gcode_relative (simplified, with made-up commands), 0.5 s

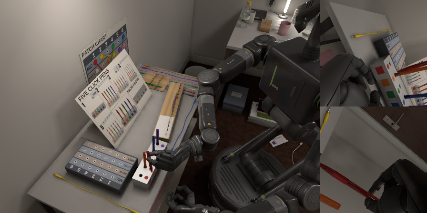R 721 68 969, 82 -57 -2, 57 82 0, 0, tips 16 37 124, 16 58 125, 7 44 66, -10 42 59, -22 41 54. L 660 153 841, -1 -100 -2, -93 0 36, 4, tips 17 -33 107, 18 -61 108, 6 -43 75, -10 -40 66, -21 -39 60. Base. Camera 872 529 1695, -27 -66 -70, -93 37 0

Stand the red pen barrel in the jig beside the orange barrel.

T1 G91 G1 X25.7 Y-11.1 Z-7.8 A-1.0 B-0.5 C-0.1 S0.0
T2 G91 G1 X0.1 Y-0.5 Z0.1 A0.0 B0.0 C0.0 S4.2
